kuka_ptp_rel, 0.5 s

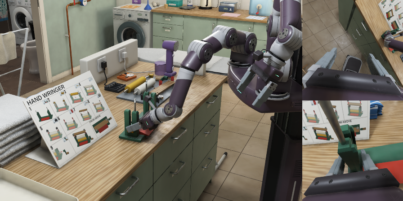R joints -36 71 20 61 81 -50 149, 608 -6 65, 76 -39 -51, -45 -89 0, 50. L joints 73 -10 2 140 39 49 95, 232 378 364, 49 -5 -87, 20 -97 16, 94. Torso joints 850. Base. Camera 677 1458 836, -10 -91 -40, -99 10 0

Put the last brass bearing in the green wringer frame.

R: PTP_REL {A1 -5.65, A2 -11.48, A3 4.06, A4 10.26, A5 3.59, A6 -3.43, A7 3.49}
L: PTP_REL {A1 0.05, A2 -0.09, A3 -0.01, A4 0.07, A5 -0.01, A6 0.04, A7 -0.03}
